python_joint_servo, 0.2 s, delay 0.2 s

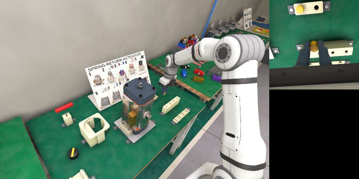R joints 19 31 98 0 51 -30, 582 -183 857, 0 0 -100, 18 -98 0, 16. Torso joints 393. Base. Camera 128 390 1451, 61 -46 -65, -54 -84 8
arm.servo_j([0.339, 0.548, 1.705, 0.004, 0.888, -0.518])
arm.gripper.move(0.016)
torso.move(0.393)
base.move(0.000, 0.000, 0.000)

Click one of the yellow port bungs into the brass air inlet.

arm.servo_j([0.338, 0.549, 1.704, 0.004, 0.888, -0.518])
arm.gripper.move(0.000)
base.move(-0.096, 0.000, 0.000)
